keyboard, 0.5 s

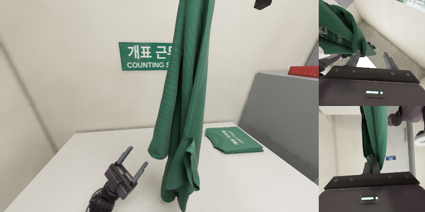R 76 -131 294, -87 44 -23, 25 0 -97, 4. L -82 330 284, 59 -74 33, -75 -34 57, 69. Base. Head 3 24. Camera 651, 0 41 91, 100 0 0

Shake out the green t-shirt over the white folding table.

R> d1 z2 L> d8 s1 i7 q11 l6 x3
